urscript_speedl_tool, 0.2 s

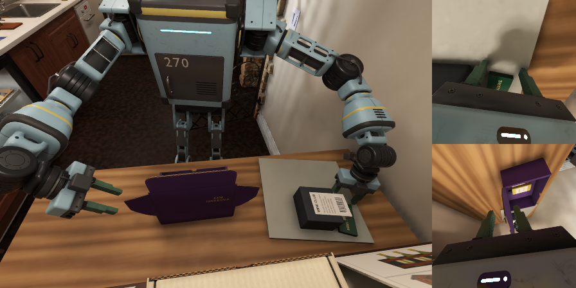R -251 467 224, 64 76 8, -11 -2 99, 41. L 481 650 330, -5 99 -16, 97 0 -25, 68. Base. Camera 1495, 2 74 67, 100 -2 0

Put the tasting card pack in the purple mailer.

speedl(in_tool([0.000, 0.000, 0.000, 0.00, 0.00, 0.00]), a=5) # right
rq_move(161) # right
speedl(in_tool([-0.020, -0.007, -0.001, -0.01, -0.52, -0.04]), a=5) # left
rq_move(98) # left
set_base([0.000, 0.000, 0.00])
